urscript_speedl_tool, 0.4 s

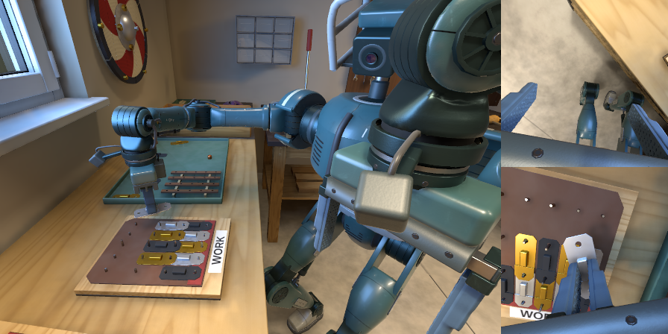R -231 360 483, 1 100 0, -40 0 92, 11. L 125 205 168, 0 100 0, -58 0 82, 110. Base. Camera 455, 1 46 89, 100 -2 0

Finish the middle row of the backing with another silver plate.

speedl(in_tool([0.033, -0.224, 0.029, 0.01, 0.01, 0.66]), a=5) # right
rq_move(255) # right
speedl(in_tool([0.000, 0.000, 0.000, 0.00, 0.00, 0.00]), a=5) # left
rq_move(0) # left
set_base([0.000, 0.000, 0.000])
